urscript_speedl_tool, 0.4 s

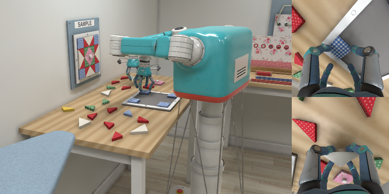R -74 488 1902, 0 100 0, 62 0 79, 44, tips 0 -26 121, 26 0 121, 0 31 122, -31 0 122. L -8 487 1685, -3 100 8, 93 6 -37, 61, tips 0 38 123, 37 0 123, 0 -37 123, -38 0 123. Base. Camera 535, 0 31 95, 100 -1 0

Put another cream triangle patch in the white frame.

speedl(in_tool([-0.142, -0.048, -0.021, -0.01, -0.01, 1.07]), a=5) # right
rq_move(196) # right
set_thumb([0.000, 0.000, 0.000]) # right
set_index([0.000, 0.000, 0.003]) # right
set_middle([-0.003, 0.000, 0.000]) # right
set_ring([0.000, 0.000, 0.000]) # right
speedl(in_tool([-0.255, -0.048, -0.044, -0.13, -0.14, 0.10]), a=5) # left
rq_move(131) # left
set_thumb([0.000, 0.000, 0.000]) # left
set_index([0.000, 0.000, 0.000]) # left
set_middle([0.000, 0.000, 0.000]) # left
set_ring([0.000, 0.000, 0.000]) # left
set_base([0.000, 0.000, 0.000])
